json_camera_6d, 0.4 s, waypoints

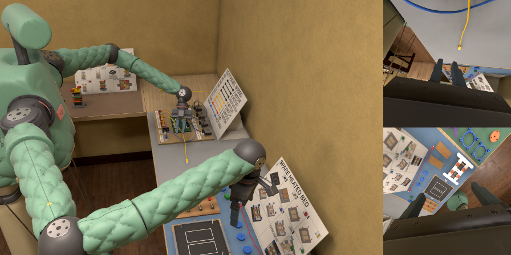R 153 247 1084, -2 82 56, -49 49 -72, 110. L -62 23 1944, -10 99 -11, 99 9 -9, 22. Base. Camera 1246, 2 -83 -56
{"right": {"position": [0.153, 0.247, 1.084], "rotation": [0.872, 0.289, -0.395, -0.489, 0.486, -0.725], "gripper": 0.110}, "left": {"position": [-0.062, 0.023, 1.944], "rotation": [0.075, 0.118, 0.990, 0.992, 0.089, -0.086], "gripper": 0.022}, "base": [0.000, 0.000, 0.000]}

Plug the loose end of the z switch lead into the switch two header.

{"right": {"position": [0.152, 0.247, 1.084], "rotation": [0.872, 0.288, -0.395, -0.489, 0.486, -0.725], "gripper": 0.110}, "left": {"position": [-0.026, 0.121, 1.937], "rotation": [-0.085, 0.354, 0.931, 0.993, -0.049, 0.109], "gripper": 0.022}, "base": [0.000, 0.000, 0.000]}
